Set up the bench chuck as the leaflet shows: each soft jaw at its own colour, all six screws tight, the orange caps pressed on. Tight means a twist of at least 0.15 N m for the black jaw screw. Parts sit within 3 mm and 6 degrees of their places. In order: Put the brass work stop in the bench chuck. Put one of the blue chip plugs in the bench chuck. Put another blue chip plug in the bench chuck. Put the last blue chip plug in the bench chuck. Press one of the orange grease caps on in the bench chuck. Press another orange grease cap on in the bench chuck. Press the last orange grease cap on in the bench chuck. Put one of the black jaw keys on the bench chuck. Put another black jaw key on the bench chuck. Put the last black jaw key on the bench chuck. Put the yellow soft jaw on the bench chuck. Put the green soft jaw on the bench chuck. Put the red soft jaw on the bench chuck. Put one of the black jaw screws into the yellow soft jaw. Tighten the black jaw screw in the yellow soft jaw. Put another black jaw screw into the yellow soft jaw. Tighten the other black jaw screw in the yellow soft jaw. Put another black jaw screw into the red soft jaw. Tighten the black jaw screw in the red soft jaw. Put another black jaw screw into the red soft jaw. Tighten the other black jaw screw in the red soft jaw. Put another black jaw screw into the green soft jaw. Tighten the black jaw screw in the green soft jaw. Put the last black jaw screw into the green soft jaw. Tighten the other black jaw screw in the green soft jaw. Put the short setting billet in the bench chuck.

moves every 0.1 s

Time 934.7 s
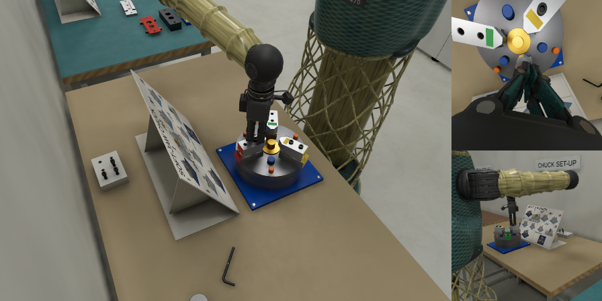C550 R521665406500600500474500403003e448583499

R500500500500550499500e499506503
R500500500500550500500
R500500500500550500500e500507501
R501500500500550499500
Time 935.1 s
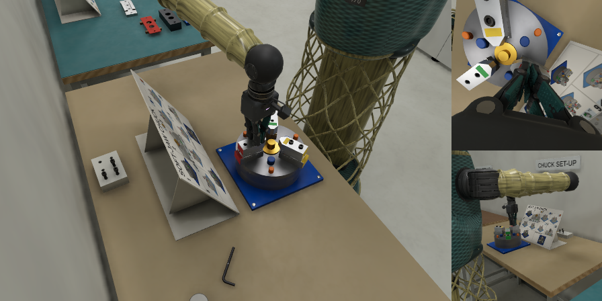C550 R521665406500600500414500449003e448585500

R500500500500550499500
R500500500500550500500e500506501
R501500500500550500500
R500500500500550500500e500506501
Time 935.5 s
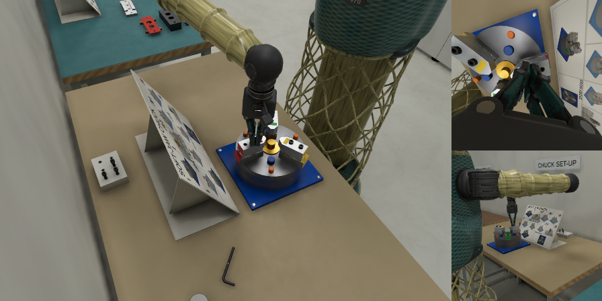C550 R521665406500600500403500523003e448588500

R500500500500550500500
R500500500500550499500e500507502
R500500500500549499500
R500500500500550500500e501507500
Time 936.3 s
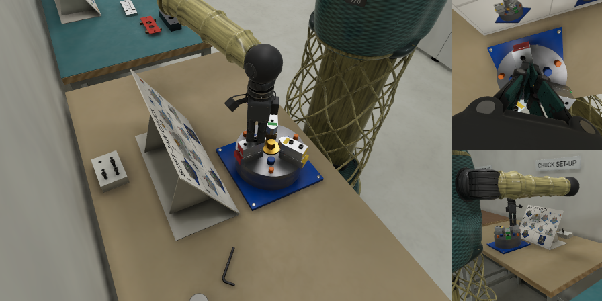C550 R521665406500600500518500598003e448593502

R500500500501534500500
R500500500500521500500
hold
hold
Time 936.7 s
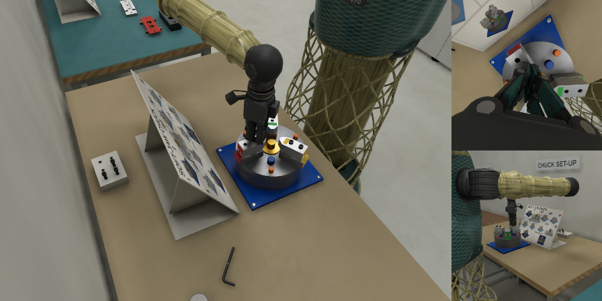C550 R521665406500600500542500591003e448593501

R500499500500498500514
R500499500500489500512e500503501
R501500500500477500500
R501501500500464500500
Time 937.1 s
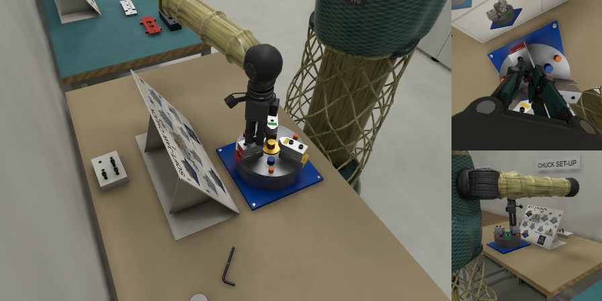C550 R521665406500600500519500598018e448594502

R501500500500455500500e499494500
R501499500500451500500
R500499500500450500500e500495499
R500500500499450500500
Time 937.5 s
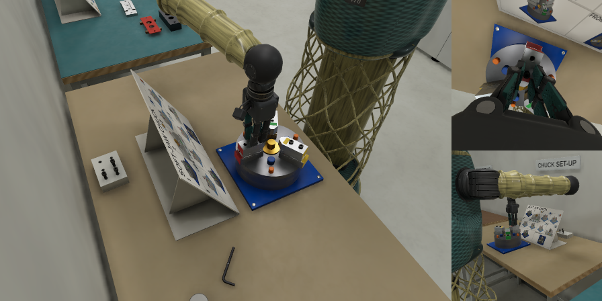C550 R521665406501600500447500585018e448591501

R501500500499450500500
R500499500500450501500e500493498
R500500500500450501500
R501500500500451500500e501497498
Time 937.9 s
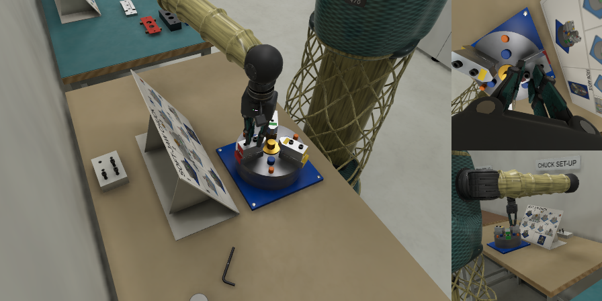C550 R521665406500600500403500524018e448588500

R501499500500451500500
R500500500500450500500e500495499
R500500500500450500500
R500500500500450500500e501496498
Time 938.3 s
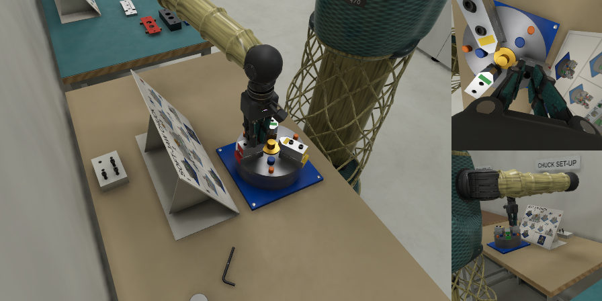C550 R521665406500600500413500450018e448586500

R501499499499450500500
R501500500499450500500e500497500
R500499500500450501500
R500500500500450501500e501497498
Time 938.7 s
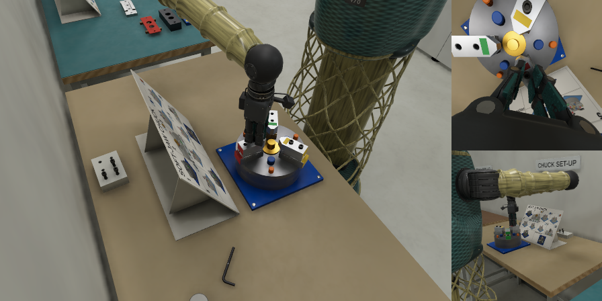C550 R521665406500600500473500404018e448584500

R501500500500450500500
R501500500500450500500
R500500500500450500500e501496498
R500499500500450500500
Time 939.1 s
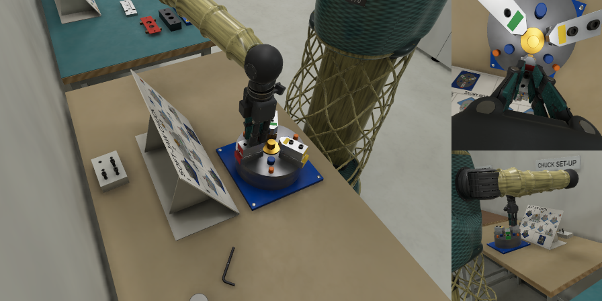C550 R521665406500600500547500412018e448582499

R500500500500450500500e499497501
R501499500499450501500
R501500500500450501500e500496498
R500498499500451500500
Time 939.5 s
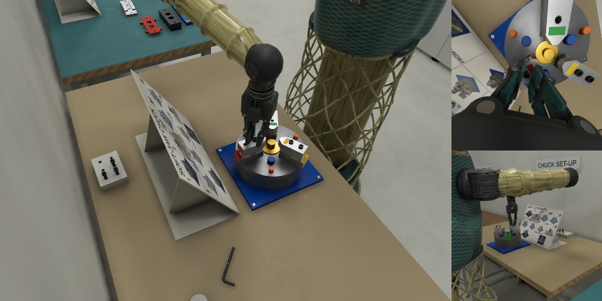C550 R521665406500600500595500469018e449580499

R501500500500459500500e499500500
R500500500500468500500
R500500500500481500500
hold
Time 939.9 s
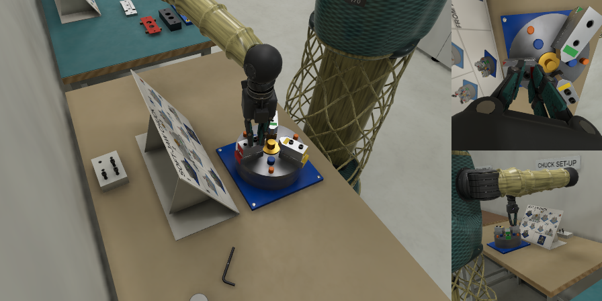C550 R521665406501600500600499509018e449579499

R501500500
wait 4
R500500500
hold
hold
R500500500500511500482
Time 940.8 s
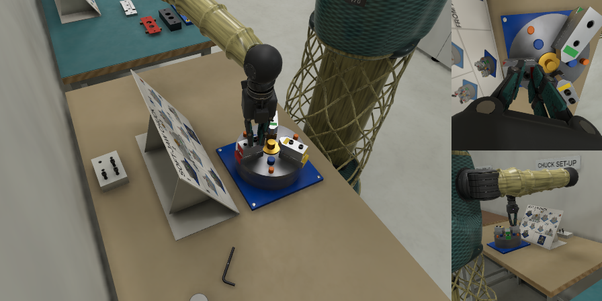C550 R521665406501600500600499508018e449579499

R501500500500524500500
R501500500500536500500e499503500
R500500500500545500500
R500500500500549500500
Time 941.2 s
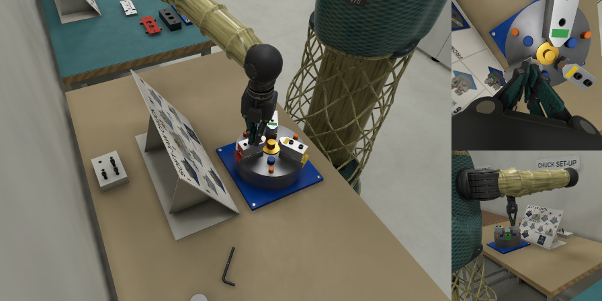C550 R521665406500600500591500458003e449580499

R500500500500550500500
R500500500500550500500
R500500500500550499500
R500500500500550499500
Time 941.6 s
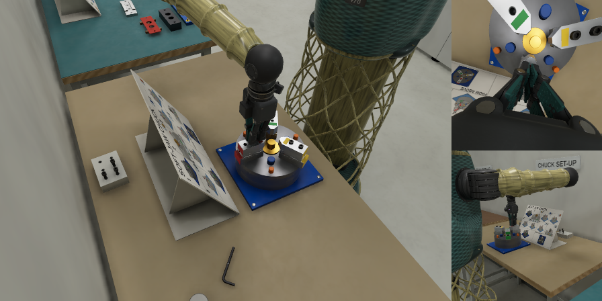C550 R521665406500600500536500407003e449579499

R500500500500550500500
R500500500501551500500
R500500500500550499500
R500500500500550500500
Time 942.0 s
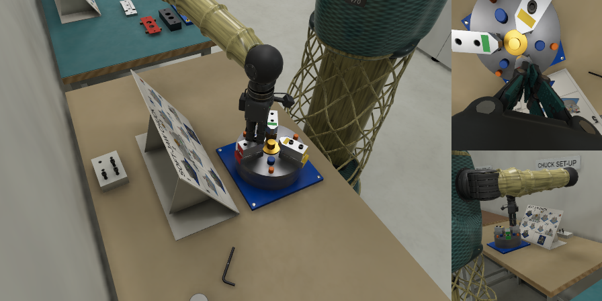C550 R521665406500600500461500408003e449579499

R500500500500550500500
R500500500500550499500
R500500500500550499500
R500500500500550500500
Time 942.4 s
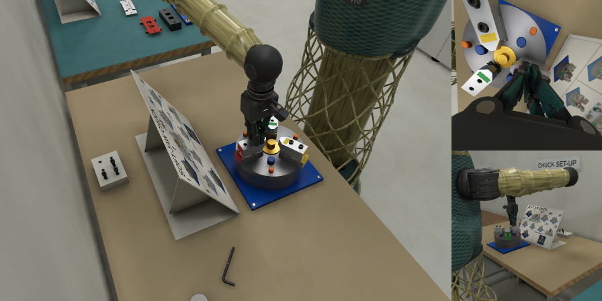C550 R521665406500600500408500461003e449579499

R500500500500550500500
R500500500500550500500
R500500500500550500500
R500500500500550500500
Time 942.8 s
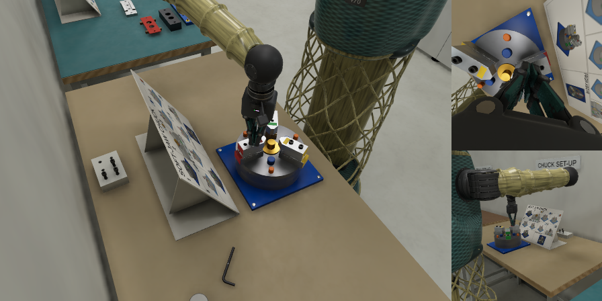C550 R521665406500600500407500536003e449579498

R500500500500550499500
R500500500500550499500
R500500500501550500500
R500500500501550500500
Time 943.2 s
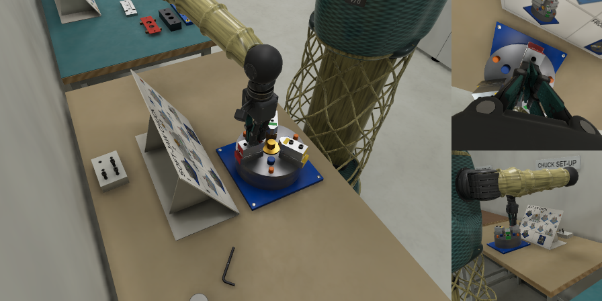C550 R521665406500600500458500591003e449578498

R500500500500550500500
R500500500500549499500
R500500500500542499500
R500500500500532500500
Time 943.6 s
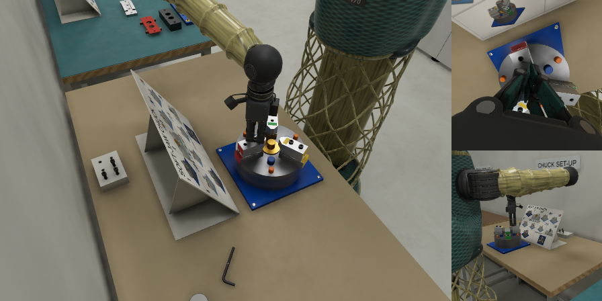C550 R521665406500600500527500596003e449578498

R500500500500518500500
R500500500500506500500
hold
hold
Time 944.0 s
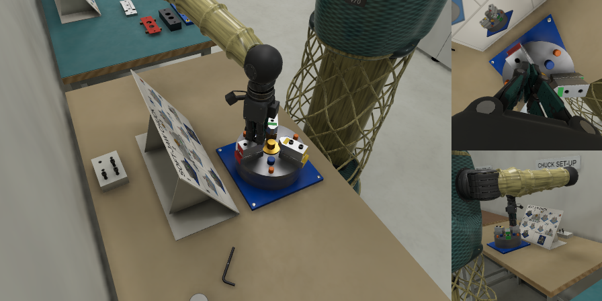C550 R521665406500600500543500590003e449578498

R500500500500489500514
R500500500500476500512
R500500500500464500500
R500500500500455500500e500499500
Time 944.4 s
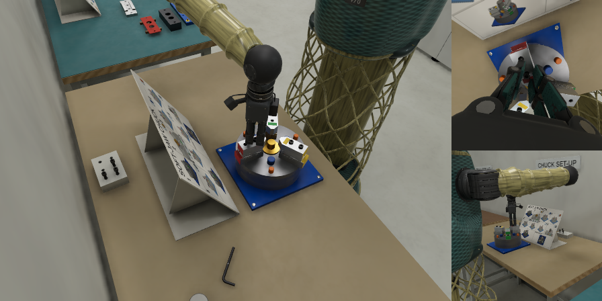C550 R520666406501600500511500599018e449577498

R501500500500451501500
R501500500500450501500
R501499500500450500500e500499500
R500500500500450500500
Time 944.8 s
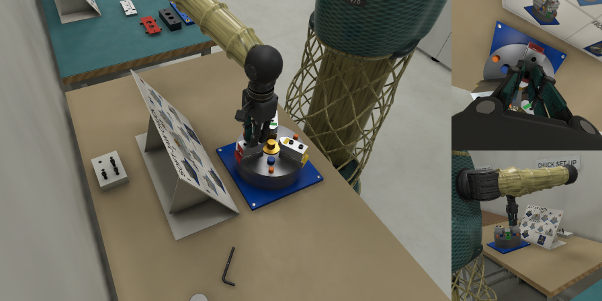C550 R521665406500600500439500580018e449576498

R500500501500450500500
R500499500500450500500
R501500499499450500500e500499500
R501500499499450500500
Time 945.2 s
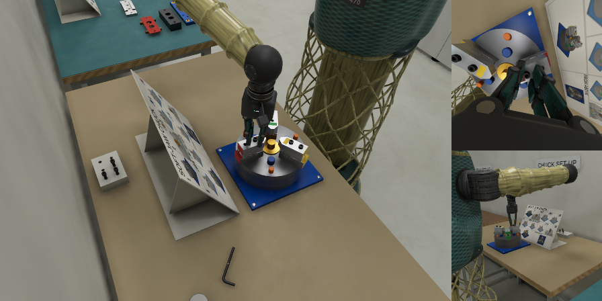C550 R521666406500600500401500515018e449575497

R500500501500450500500e500497500
R500500501500450501500
R500499500500450501500e500499500
R500499499500450500500
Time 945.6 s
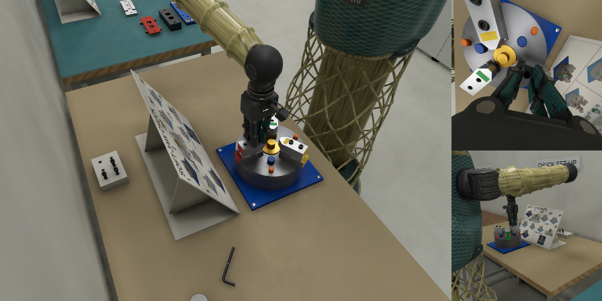C550 R521666406500600500419500442018e449573497

R500500500500451500500
R500500500500450500500e501497498
R501500500500450500500
R501500500500450500500e500499500
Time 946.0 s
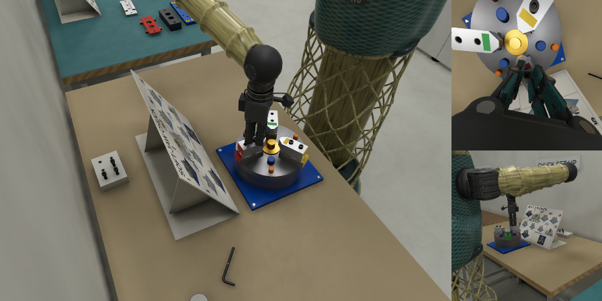C550 R520666406500600500481500402018e450572497

R501500500499450501500
R500499500499450500500
R500499500500450500500e500499500
R500500500500450501500
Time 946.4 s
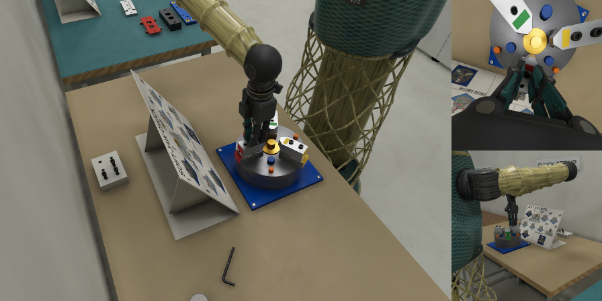C550 R520665406500600500555500417018e450571497

R500500500500450501500
R501500500500450500500e500499500
R501500499500451500500
R500500500500459500500
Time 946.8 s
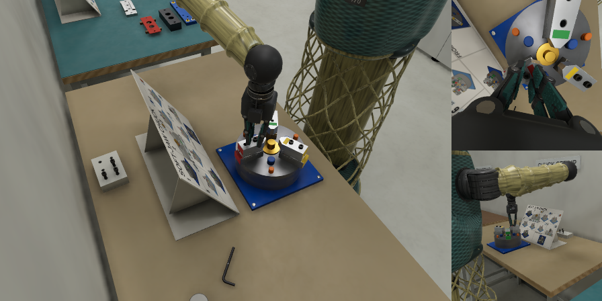C550 R521666406500600500597500478018e450571496

R500499500500469501500e500500500
R501499500500482501500
R501500500500493500500
hold
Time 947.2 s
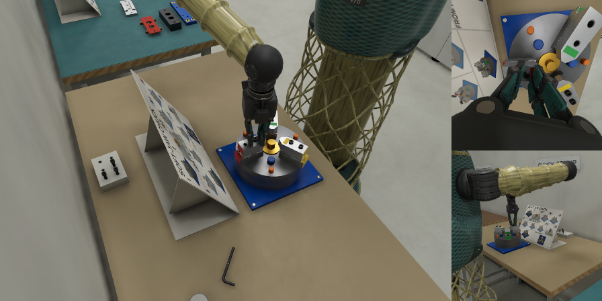C550 R521666406500600500600500508018e450571496

hold
R500500500500512500482
R500499500500524500500
R500499500500536500500
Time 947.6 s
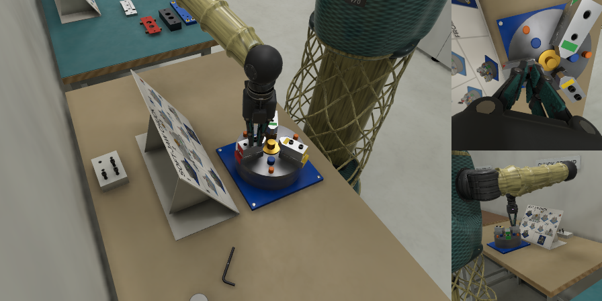C550 R521666406500600500600500491005e450570496

R500500500500545500500e500503500
R500500500500549500500
R500500500500550499500
R500500500500550499500e499502502
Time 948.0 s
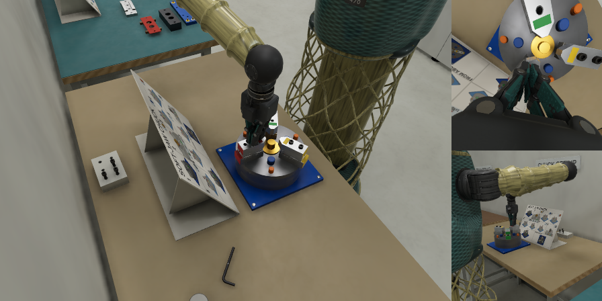C550 R521666406500600500569500427003e450571497

R500500500500550500500
R500500500500550500500e499505501
R500500500500550500500
R500500500500550500500
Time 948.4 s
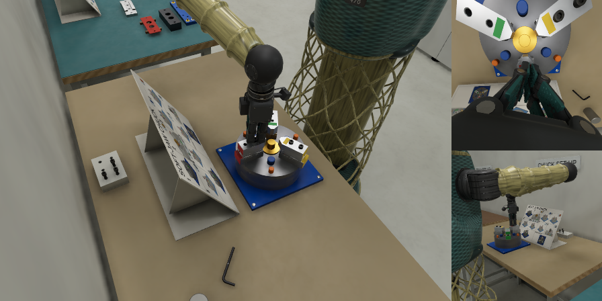C550 R521666406500600500499500400003e450572497

R500500500500550499500e499503502
R500500500500550499500
R500500500500550500500e499503501
R500500500500550500500
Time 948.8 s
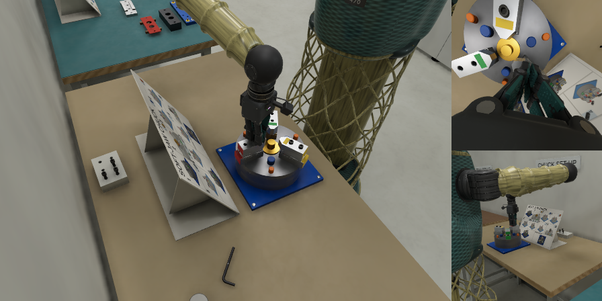C550 R521666406500600500430500429003e450573497

R500500500500550499500
R500500500500550499500e500505501
R500500500500550500500
R500500500500550500500
